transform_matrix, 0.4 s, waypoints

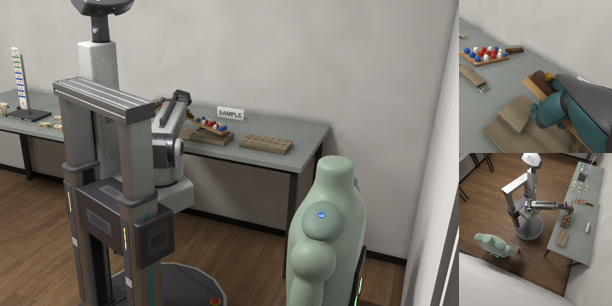R 510 445 838, -7 32 -95, 83 55 12, 0, tips 17 46 112, 19 31 75, 5 29 74, -6 28 67, -15 22 67. Base. Camera -989 -1329 1673, 67 62 -40, 69 -73 2
matrix: -0.559 0.826 -0.073 0.510 0.772 0.551 0.317 0.445 0.302 0.120 -0.946 0.838; gripper: 0.000; thumb: 0.017 0.046 0.112; index: 0.019 0.031 0.075; middle: 0.005 0.029 0.074; ring: -0.006 0.028 0.067; little: -0.015 0.022 0.067
base: 0.000 0.000 0.000

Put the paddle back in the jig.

matrix: -0.593 0.801 -0.086 0.510 0.751 0.588 0.301 0.442 0.291 0.114 -0.950 0.824; thumb: 0.017 0.048 0.111; index: 0.018 0.031 0.077; middle: 0.005 0.028 0.074; ring: -0.007 0.028 0.063; little: -0.012 0.021 0.063
